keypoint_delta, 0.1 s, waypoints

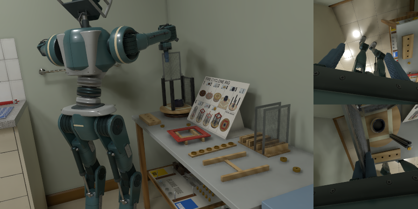R 61 129 1853, 4 100 2, 35 0 -94, 3. L -455 86 1820, 0 100 0, 99 0 -14, 91. Base. Camera 1251, -2 23 97, 100 8 0

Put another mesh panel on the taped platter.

R500549500501499494497499503 L500500500500500500500500500 B500500500
